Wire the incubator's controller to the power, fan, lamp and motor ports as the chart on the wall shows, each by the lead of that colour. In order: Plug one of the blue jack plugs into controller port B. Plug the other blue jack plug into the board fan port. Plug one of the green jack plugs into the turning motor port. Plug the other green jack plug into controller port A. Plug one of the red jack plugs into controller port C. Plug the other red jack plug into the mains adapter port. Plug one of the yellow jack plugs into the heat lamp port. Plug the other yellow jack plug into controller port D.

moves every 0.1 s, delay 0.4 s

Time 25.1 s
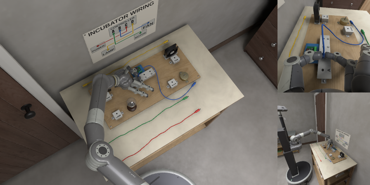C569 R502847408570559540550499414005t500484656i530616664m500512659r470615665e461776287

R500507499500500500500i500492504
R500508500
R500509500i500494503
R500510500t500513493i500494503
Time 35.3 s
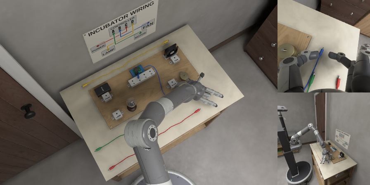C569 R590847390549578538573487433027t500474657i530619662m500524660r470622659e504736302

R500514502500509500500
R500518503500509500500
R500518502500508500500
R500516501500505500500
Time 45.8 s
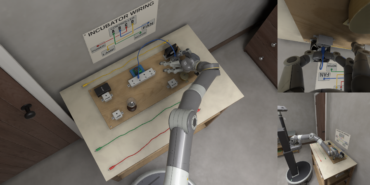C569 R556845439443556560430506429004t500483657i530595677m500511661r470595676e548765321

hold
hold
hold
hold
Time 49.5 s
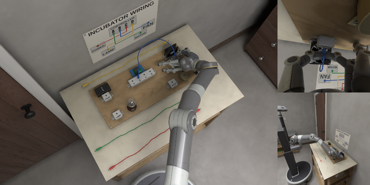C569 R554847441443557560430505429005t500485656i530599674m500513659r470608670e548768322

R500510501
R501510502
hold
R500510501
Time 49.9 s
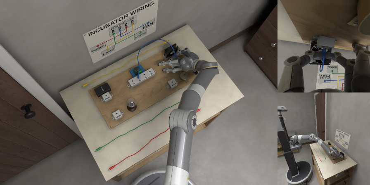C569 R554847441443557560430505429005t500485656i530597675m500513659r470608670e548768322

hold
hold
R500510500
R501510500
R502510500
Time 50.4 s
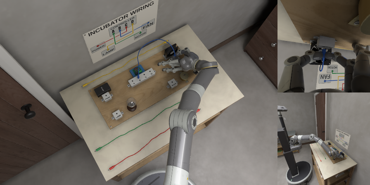C569 R554847441443557560430505429004t500485656i530597675m500513659r470608670e549769322

R502510499
R502511499
R502511498
R503512498
hold
R503513499
R502513499
hold
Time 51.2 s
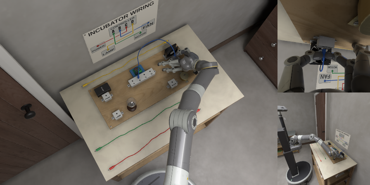C569 R554847441443557560430505429005t500485656i530597675m500513659r470608670e549769322

hold
R502509499499500500500
R502506500498500501500
R502504500498500503500
R502503500498500504500
R502503500498500503500
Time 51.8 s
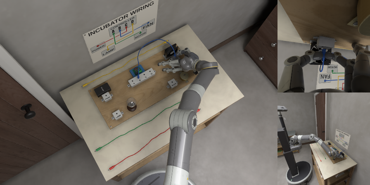C569 R554847441443556560430504429005t500485656i530596675m500513659r470608670e549769322

R501504500
R501505500499500501500
R501506500
R501507500
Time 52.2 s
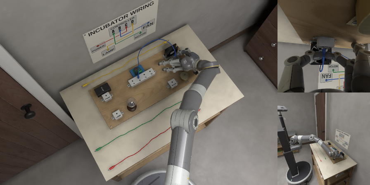C569 R555847441441556558430499429005t500485656i530595676m500513659r470608670e551771322

R501508500
R501510500
R501511500
R501512500
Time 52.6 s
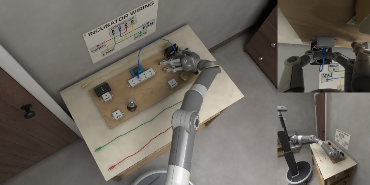C569 R555847441440555557430497429005t500485656i530595676m500513659r470608670e552772322

R501513500
R501510500
hold
hold
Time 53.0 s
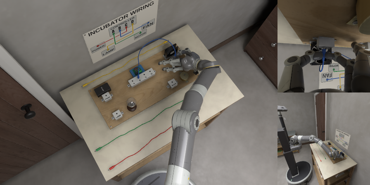C569 R555847441440555558430497429005t500485656i530595676m500513659r470608670e552773322

R501510500
R500511500
R500512500
R500513500
R500514499
R500515499
R500516500
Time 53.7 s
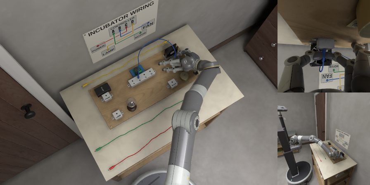C569 R555848441440555558430498429005t500485656i530595676m500513659r470608670e552773322

hold
R500516500
hold
hold
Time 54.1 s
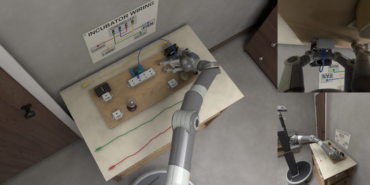C569 R555848441440555558430498429005t500485656i530595676m500513659r470608670e552773322

R500509500500500500500t500506497m500487494
R500502500t500501500m500499500
R500501500t500498500m500501500
R501501499t500497500m500502500
R505496495499499500500t500496500m500502500
R510489489498497498500t500492500i500508496m500508500r500505497
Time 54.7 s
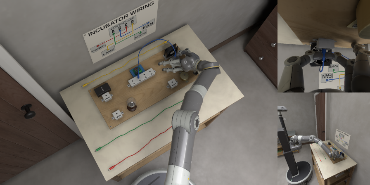C569 R555848441440555558430498429005t500485656i530595676m500513659r470608670e552773322

R513485484496493495500t500492501i500517491m500508500r500509494
R512485481493490493500i500517490r500511491
R510488481491488492500i500516489r500510492
R507489481491487491500t500498501i500514490r500509493
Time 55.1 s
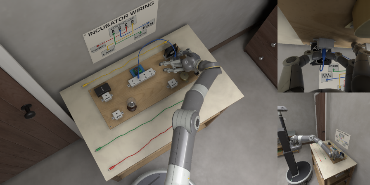C569 R557847440440556557430498428011t500482656i530595676m500516660r470608670e552771322

R507492479492487489500
R507493478492487489500i500506495r500502498
R506494477492487489500i500502498r500502498
R507496476492487489500i500502498r500503497
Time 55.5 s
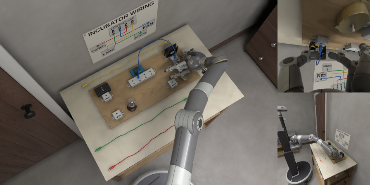C569 R562841431439567542441497419025t500475657i530615664m500524660r470621661e555768321

R506496475493487488500i500504496
R506496475494487488500
R504496476494487488500r500504496
R505498476495487487500i500504496
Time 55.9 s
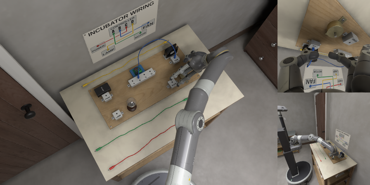C569 R565838421445581523457496410027t500474658i530621660m500524660r470622660e555767320

R504498476495486487500i500503497e475488498
R503497476495486487500
R503498478496487487500
R502499479497487487500
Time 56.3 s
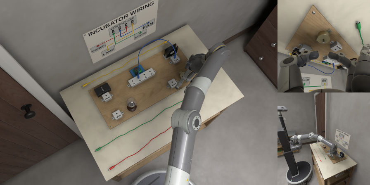C569 R568837410458591507474495404027t500474658i530622660m500524660r470622659e551763320

R501499479498487486500
R501500480498487486500i500503497
R500500481499487486500
R500500482500487486500
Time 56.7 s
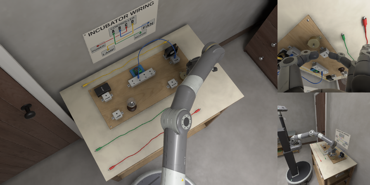C569 R570836400476597496492494401027t500474658i530621660m500524660r470622659e540756319

R499500484500487487500i500503497
R498500485500487487500
R498502486501487486500
R497502486502487486500i500503497
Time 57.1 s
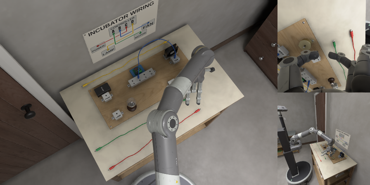C569 R572837391497600492510493401027t500474658i530620661m500524660r470622659e525748315

R496503487503487487500
R497503489504487487500i500503497
R496504490504487487500i500503497
R496505491504487487500
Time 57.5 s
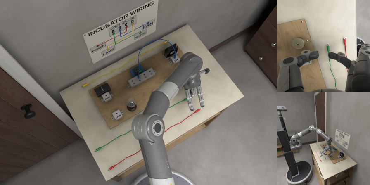C569 R572837385517598495528491404027t500474658i530619662m500524660r470622659e511743309

R496506492505487488500
R496506493506487488500
R496507494506488489500i500506495
R496509495506488490500
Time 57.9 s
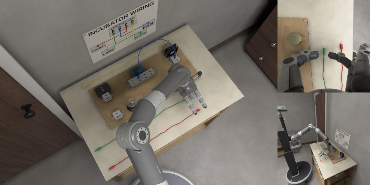C569 R571839380535594506545489411027t500474658i530616664m500524660r470622659e497739300

R497510496506490491500
R498511496505492493500i500505496
R499513498504494495500i500505496
R500512499503496497500i500505496
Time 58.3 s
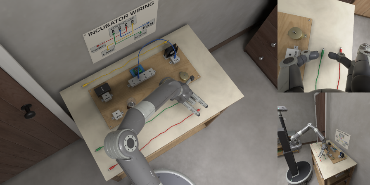C569 R569841378547585522559488420027t500474658i530617664m500524660r470622659e486737292

R500507499501498498500i500504496
R499502500
Ri500503497
hold
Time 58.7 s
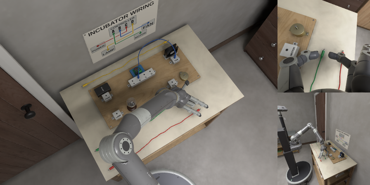C569 R569846377552579533567487427027t500474658i530622660m500524660r470622659e482738289

R501501500500501500500
R501507499500503500500i500504496
R501514498500505500500i500504496
R501518497500506500500
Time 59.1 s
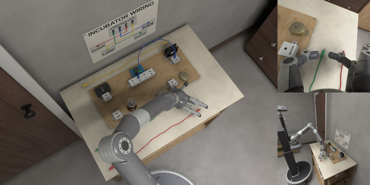C569 R569848377552578534567487427027t500474658i530622660m500524660r470622659e481739289

R501519497500506501500
R501516498
R501513499500501500500
R500509500
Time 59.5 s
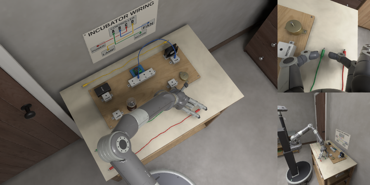C569 R569852376554578531563487424027t500474658i530622659m500524660r470622659e479743291

R500506500
R500504500
R500503500500500500500
R500503499t500499502
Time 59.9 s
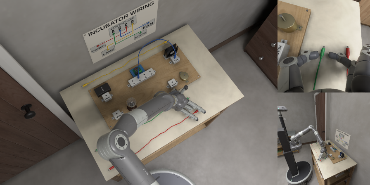C569 R570858375555578529560487421027t500474658i530622659m500524660r470622659e478749293

hold
Rt500502502i500503497m500496501r500503497
Rt500504501
Rm500495500
Rt500503501m500495500
Rt500503501m500495500
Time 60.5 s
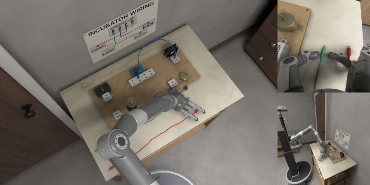C569 R570859376555578530560488421026t500475657i530622659m500524660r470622659e478749294

Rm500495500
Rt500503501m500495500
Rt500503501m500495500
Rt500504501m500495500
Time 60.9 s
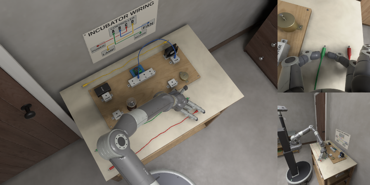C569 R569859376555578530560488421017t500478657i530621660m500519660r470621660e478749294

Rm500495500
Rt500501499i500503497m500495497r500503497
Rt500506496i500500499m500486491r500500499
Rt500512492i500497503m500478484r500496503
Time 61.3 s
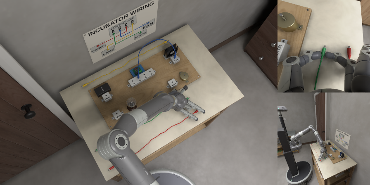C569 R569859376555578530560488421008t500481657i530621660m500513660r470621660e478749294

Rt500514492i500494505m500477483r500493505
Rt500515492i500494505m500475483r500492506
Ri500493505r500492506
Ri500494504r500493505
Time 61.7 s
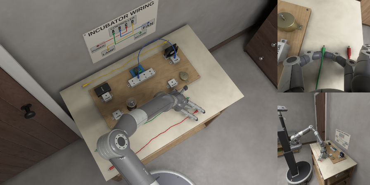C569 R570859376555578529560488421005t500482657i530620661m500511660r470620661e478750294

Rt500516491i500496503
Ri500495503r500494504
R500499502
R500494502i500498501
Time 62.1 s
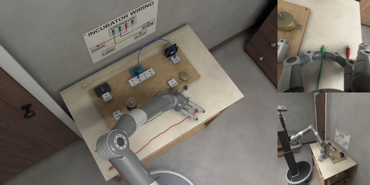C569 R570859375556578528560486421004t500482658i530612667m500510660r470615665e477750294

R500491502i500497501m500475482
R500489501
R500484500501497502500t500514491i500496502m500477483r500502498
R500480500499494504500t500511494i500493504m500482488r500503498
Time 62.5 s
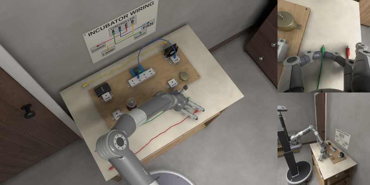C569 R570858375556578527560485421004t500483658i530606672m500510661r470612668e477751294

R501479501496491507500t500508495i500492504m500486491r500503498
R500481502494488508500t500509494i500495502m500484489r500505497
R499484504493485508500t500511493m500482487
R498486504493484508500t500512493i500499500m500479486
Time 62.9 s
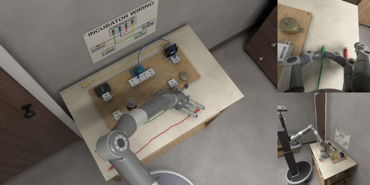C569 R570854376555578529560487421004t500483658i530603673m500510661r470603673e479745292

R498486505492485507500t500514491m500477484
R497487506491485507500t500515490m500475482
R496488507491485507500
R497489507491485506500
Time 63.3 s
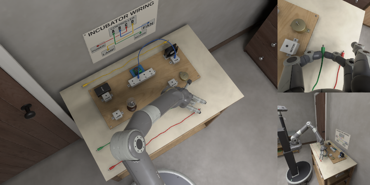C569 R569845377540586531575489435004t500483658i530595676m500510661r470604673e495728290

R497490506490484505500r500502499
R496491507490484505500
R496492508490485504500
R496492507489485503500
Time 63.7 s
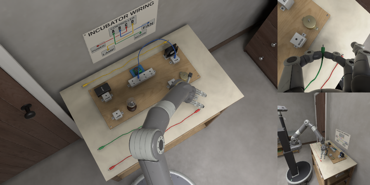C569 R567840379524593528589490456004t500483658i530594676m500510661r470606672e511719290

R495492507489485503500
R495492508489485502500
R495493508489485501500
R494494509489485501500
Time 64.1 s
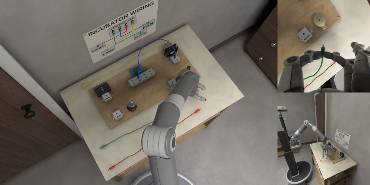C569 R566836382513598518598491480004t500483658i530594676m500510661r470607671e519719293

R494494508490485500500
R495494508490485499500t500514491m500477484
R494494508489485498500i500499500m500478485
R494495508489485497500m500477484
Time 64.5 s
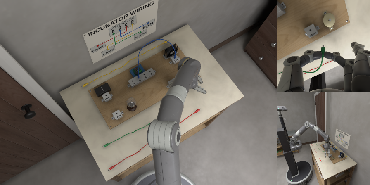C569 R563832385508600503600492505004t500483658i530594676m500510661r470608671e524724299

R494496508490484497500t500515490m500475482
R493495508490484497500i500501500
R493496508490485496500
R493497508491485495500t500514491m500477484
